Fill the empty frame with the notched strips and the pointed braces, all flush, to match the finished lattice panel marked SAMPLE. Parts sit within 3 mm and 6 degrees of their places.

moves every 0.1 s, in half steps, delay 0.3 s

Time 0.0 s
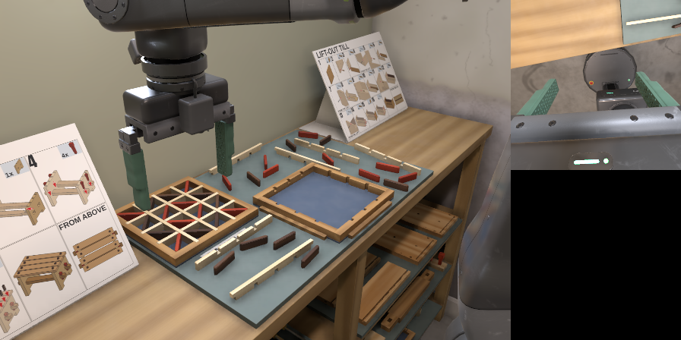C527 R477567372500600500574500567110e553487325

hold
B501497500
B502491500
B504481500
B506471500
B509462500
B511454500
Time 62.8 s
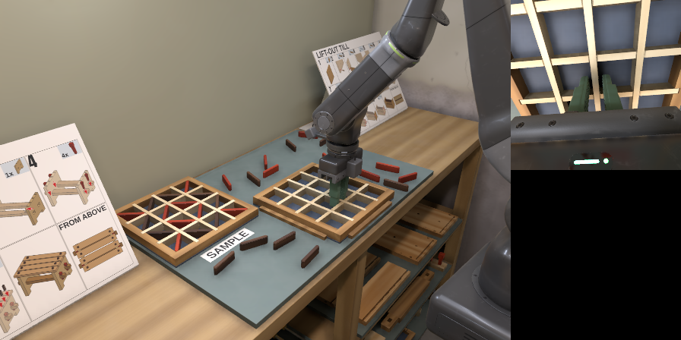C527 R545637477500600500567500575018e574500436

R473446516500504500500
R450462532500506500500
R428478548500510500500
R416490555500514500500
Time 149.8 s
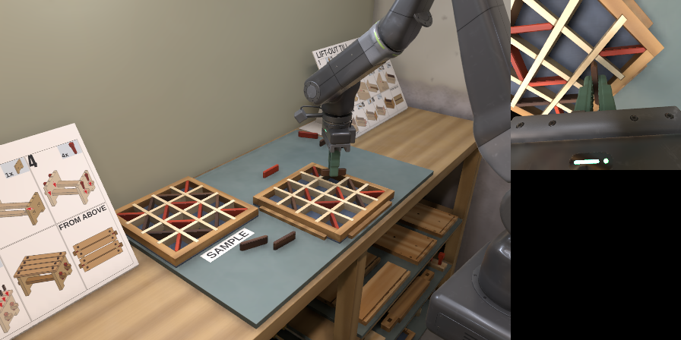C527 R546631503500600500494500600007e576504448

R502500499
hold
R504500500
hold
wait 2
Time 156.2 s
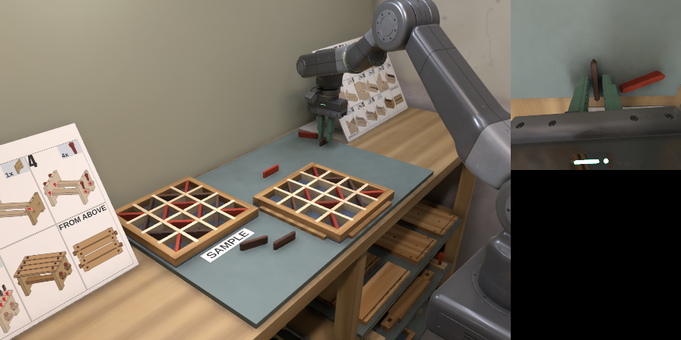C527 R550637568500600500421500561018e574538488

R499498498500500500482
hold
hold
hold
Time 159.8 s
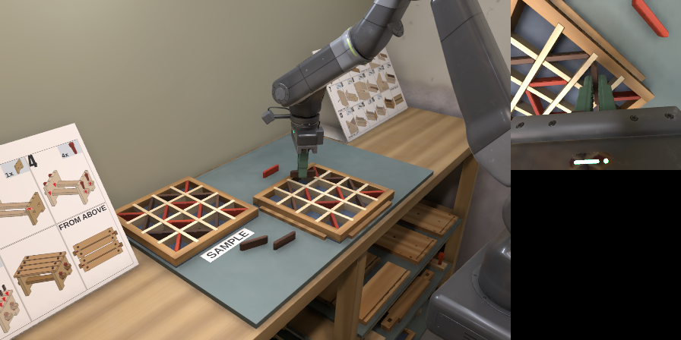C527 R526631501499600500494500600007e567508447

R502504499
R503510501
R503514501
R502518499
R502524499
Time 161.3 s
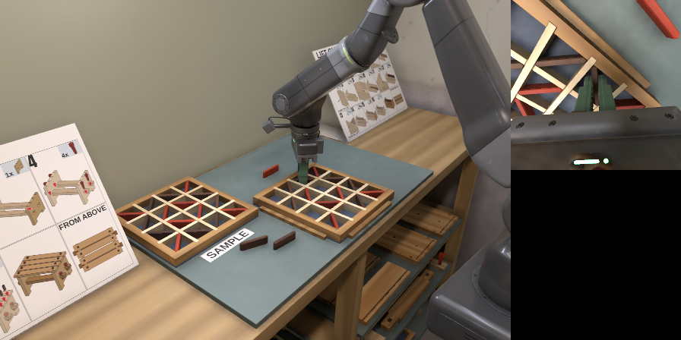C527 R527637502499600500494500600007e564511450

hold
hold
R502490499
R502464499
R503444510503502501500
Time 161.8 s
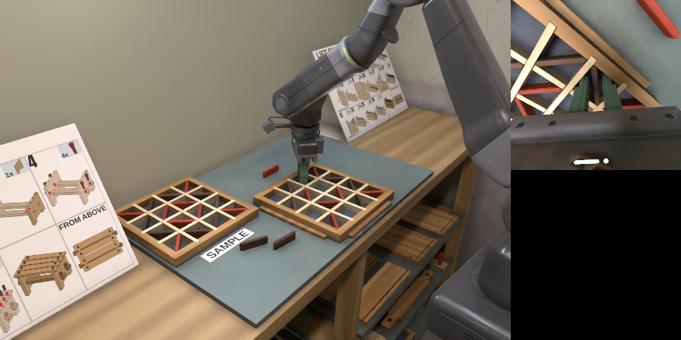C527 R527637502499600500494500600018e564511450

R508446537503504501500
R510462568504508500500
R514478594506512499500
R517490606507514500500
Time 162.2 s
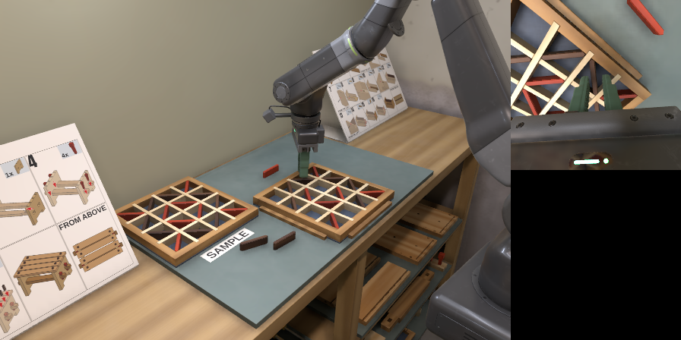C527 R527629503499600501495499600018e567508448

R518496613507514500500
R518498613509516499500
R518498613509516499500
R517498611509516499500
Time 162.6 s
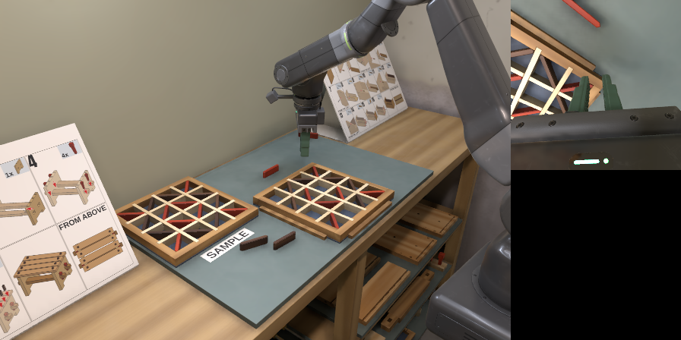C527 R530625524500600505504495600018e569511455

R517498611509516499500
R519500610511514498500
R518500608510514497500
R517502599508516498500
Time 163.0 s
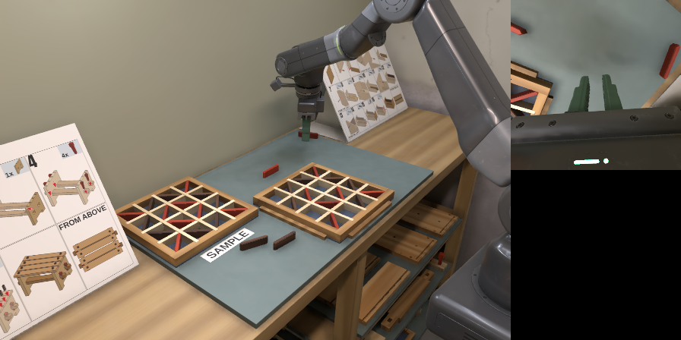C527 R533625549501599510516490598018e568521468

R515508584509516499500
R512514563509514499500
R506518538508510498500
R502516520505506497500
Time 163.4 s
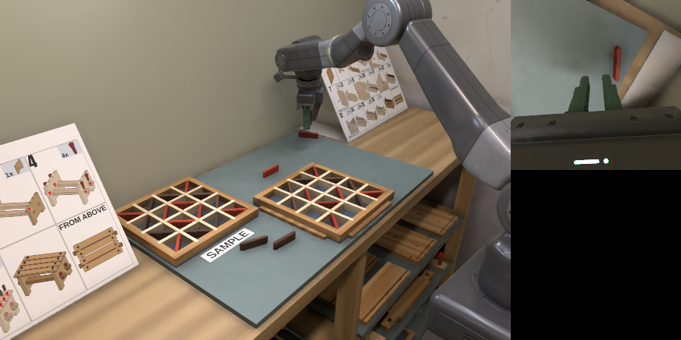C527 R537625572505599516527484595018e568534481

hold
R502500499503502501500
hold
R501498497500500500500
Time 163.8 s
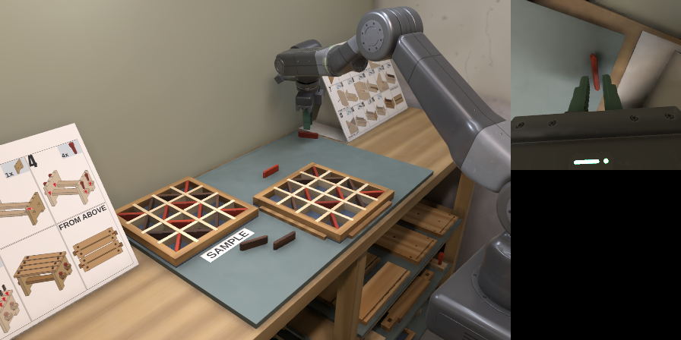C527 R538629579507598519533480592018e567542486

hold
hold
hold
hold
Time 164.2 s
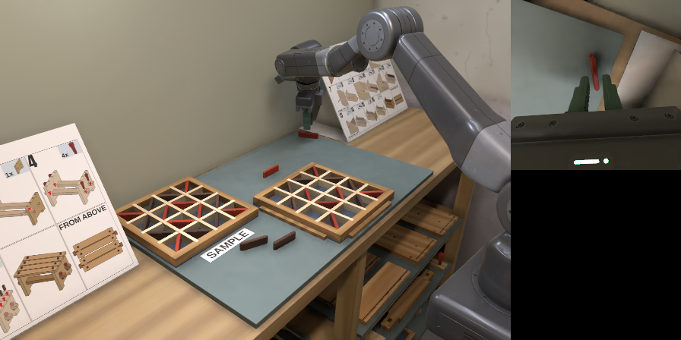C527 R538629579507598520533479592018e567542486

R500498496
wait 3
R503512501500498500500
R502528503500494500500
R502534503
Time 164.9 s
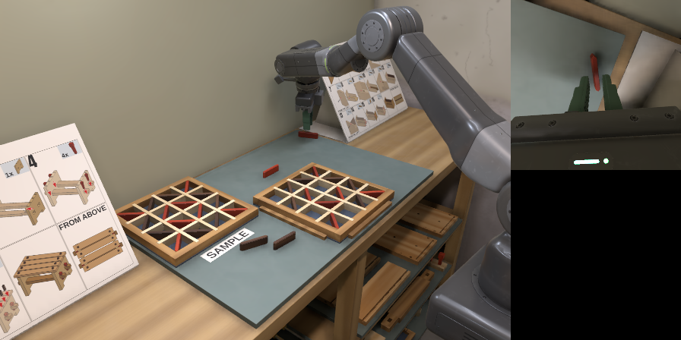C527 R538629579507598520533479592018e567542486

R502528503
R503518501
R503510501
hold
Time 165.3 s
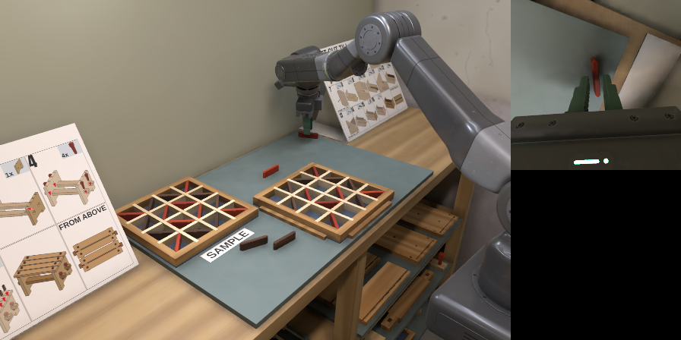C527 R538634580507598520531479593018e566545487

hold
R499496498500500500482
hold
R501498497
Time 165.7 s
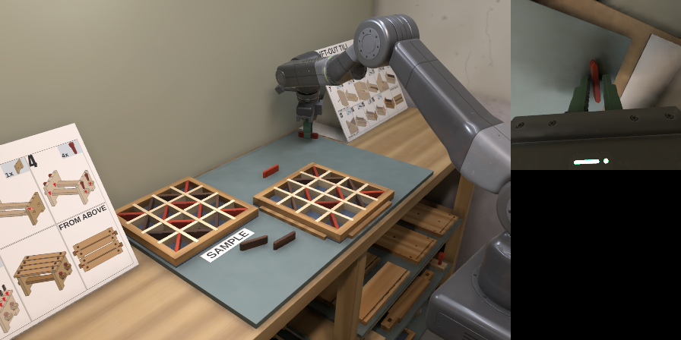C527 R539637581507598520531479593018e566546488

hold
hold
hold
hold
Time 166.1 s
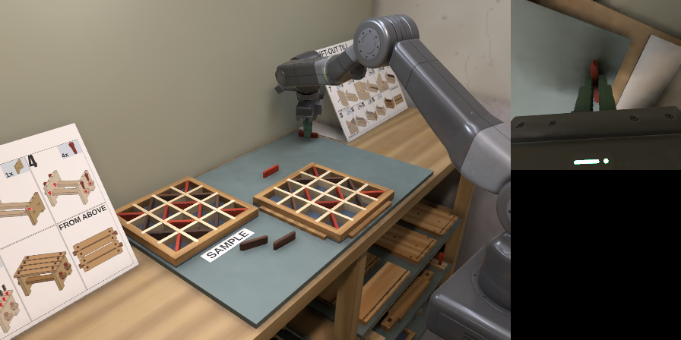C527 R539637581507598519531479593007e566546488

hold
R501466497
R500436493
R499432468500498500500
R498452438498494501500
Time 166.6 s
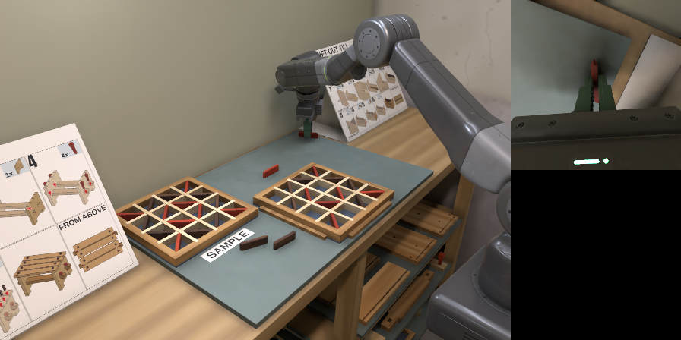C527 R539637580507598519531480593007e566546488

R498472410496490500500
R496486393494488501500
R497494385492488502500
R499498384492488502500
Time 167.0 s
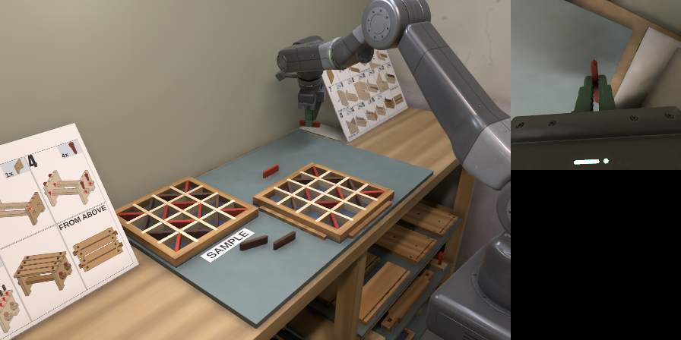C527 R539625572506598519528480594007e568536482

R500500386491488501500
R497498385491488501500
R498498387491488501500
R500498386494488501500
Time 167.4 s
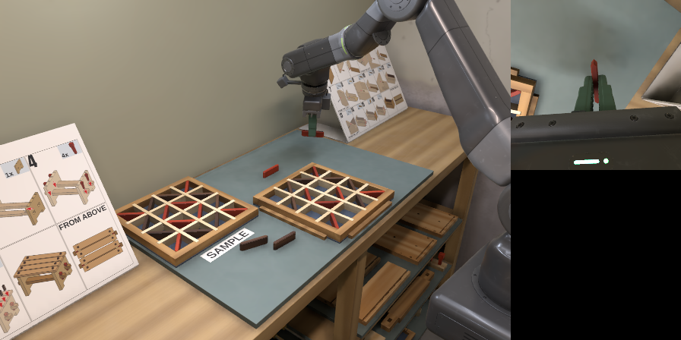C527 R538624548503599515519485597007e570520469

R500500386494488501500
R498500387491488501500
R497502390491486501500
R498504396491486501500
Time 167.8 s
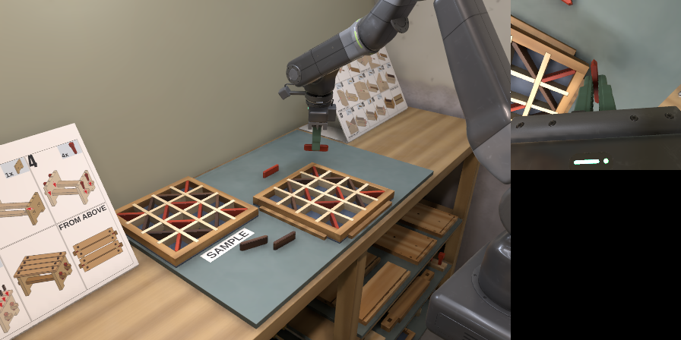C527 R538624524501599510511490599007e573510456

R500512409493488500500
R500520430493488500500
R501524455493490500500
R503522477496494500500
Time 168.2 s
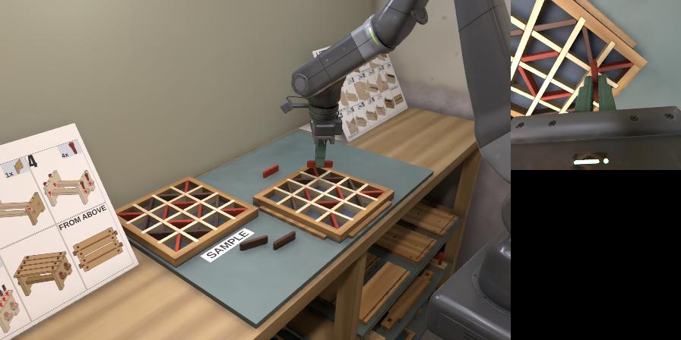C527 R537625501500600504501496600007e575503444

R502512492498496501500
R501502497
hold
hold
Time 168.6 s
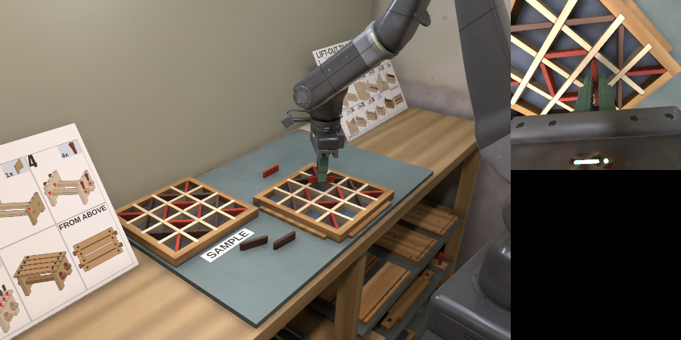C527 R537630492500600501495499600007e574502441

hold
hold
R502500499
hold
hold
R502498499
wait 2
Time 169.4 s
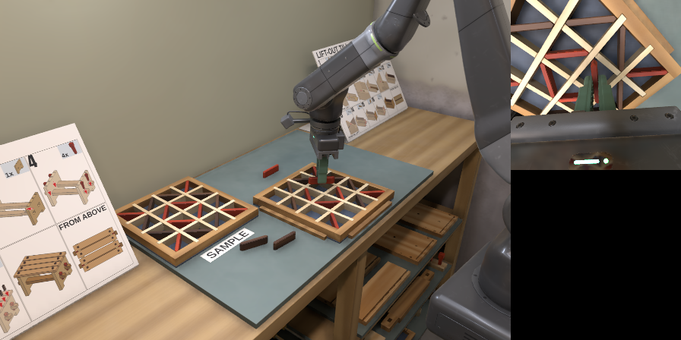C527 R537630493500600500494500600007e573503442

R502504499
R502510499499500498500
R502514499
R502518499
R502522499
R502524499
R502514499
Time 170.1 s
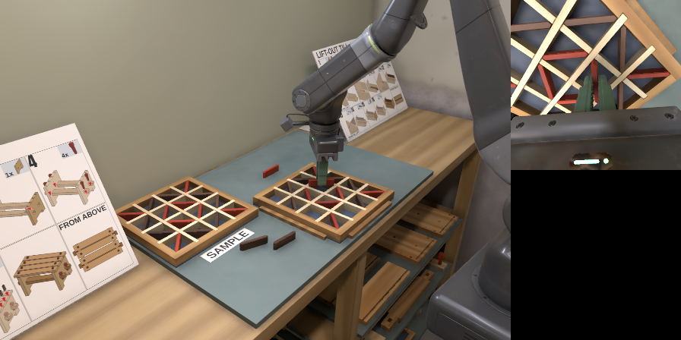C527 R537632493501600500494500600007e572504443

hold
hold
R502502499500500500511
hold
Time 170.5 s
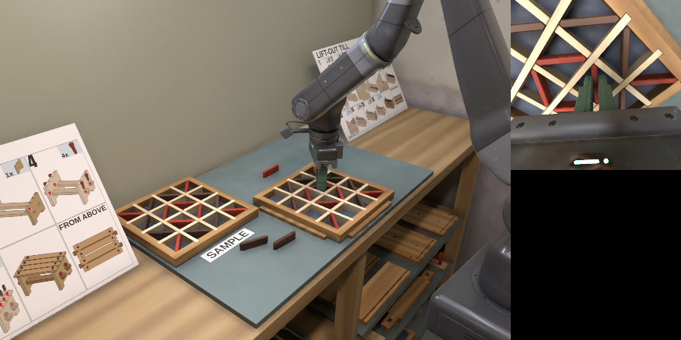C527 R537636493501600500494500600007e570506445

hold
hold
hold
hold
R502484499
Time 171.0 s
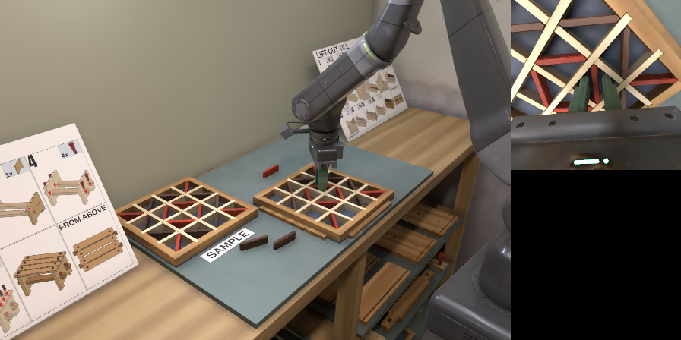C527 R537637493501600500494500600018e570506445

R502458499
R492446507501494502500
R476450522501484502500
R457466537500474500500
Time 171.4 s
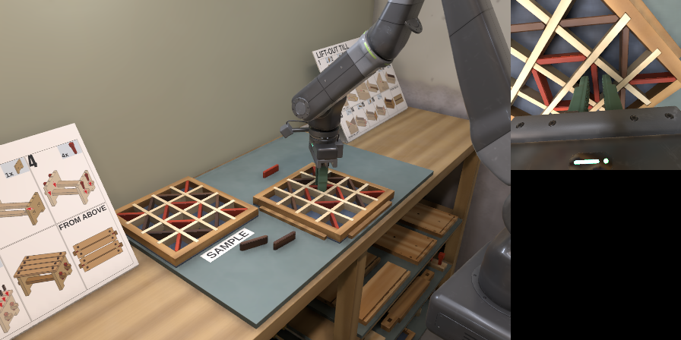C527 R537635493501600500494500600018e570505444

R444480550500466500500
R438492556500462500500
R436496557500462500500
R438500556500460500500
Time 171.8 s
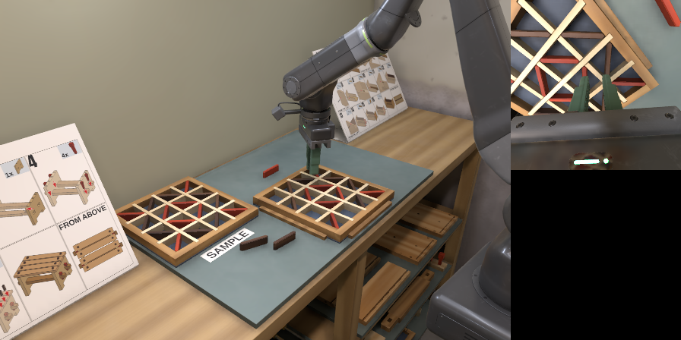C527 R531625499500600500480500598018e572504443

R441502554500460500500
R447508548501462502500
R458512539501462502500
R471516526501464502500
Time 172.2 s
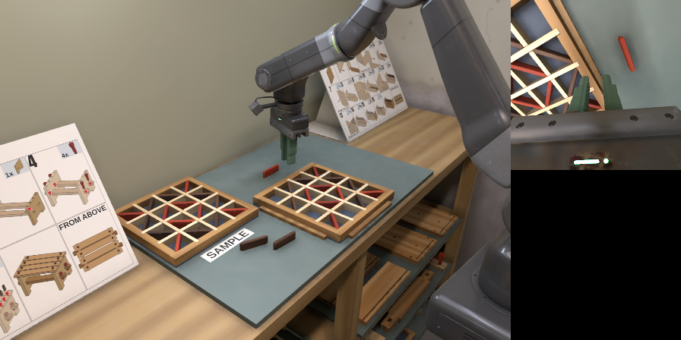C527 R517625511501600500452501588018e564512450

R483518515501470502500
R492514507501480502500
R499506503500490500500
hold
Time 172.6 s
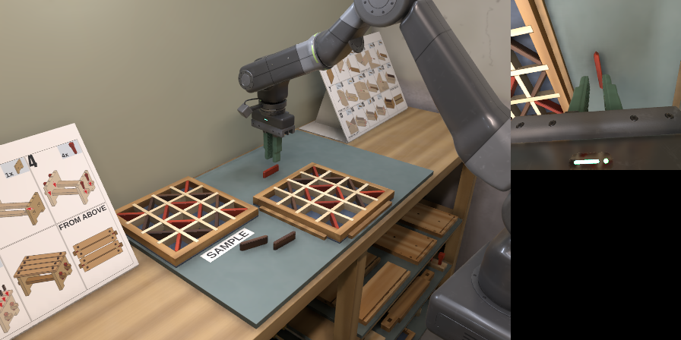C527 R508628519500600500430500572018e557520456

hold
hold
R501514497
R500530496
R501536497
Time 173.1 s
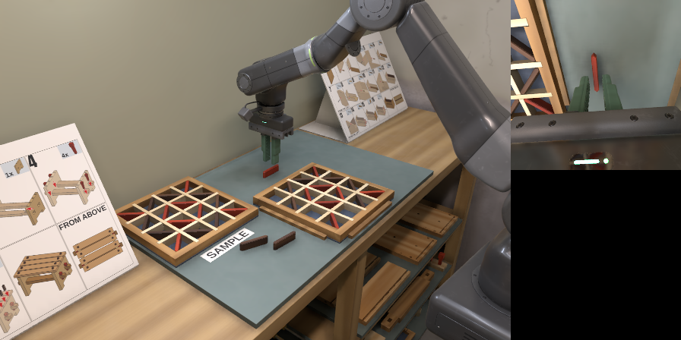C527 R507630519500600500425500566018e556522457

R502528499
R502518499
R502508499
R502504499
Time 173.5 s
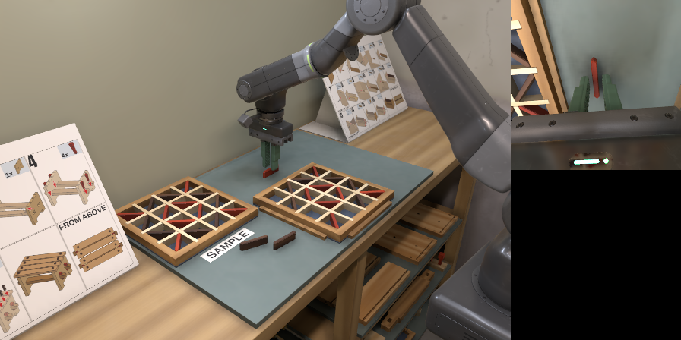C527 R507635519500600500425500567018e554524458

R502500499
hold
R502498499500500500482
hold
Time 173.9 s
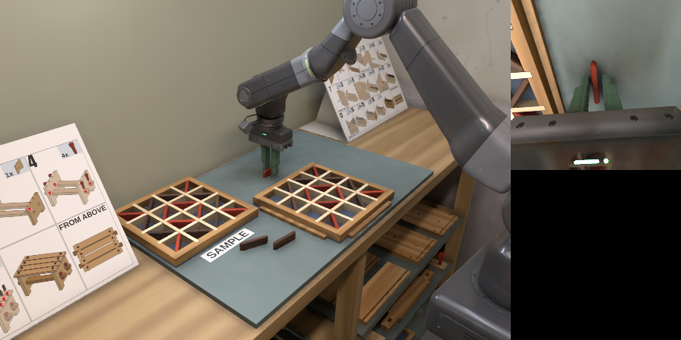C527 R507638519500600500425500567018e553525459

hold
hold
hold
hold
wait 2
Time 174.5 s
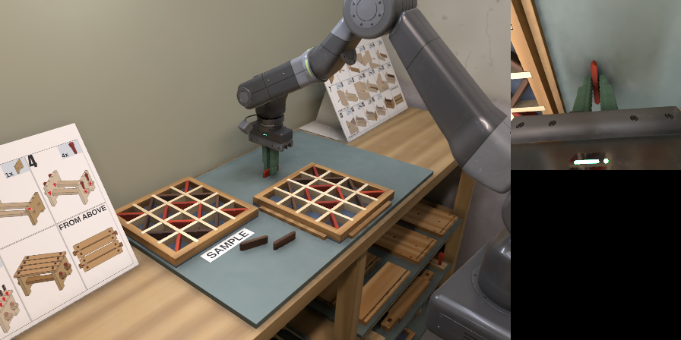C527 R507638519500600500425500567007e553525459

R501466497
R501438495501502502500
R503436475501510502500
R505456453500520500500
R503474435499530498500
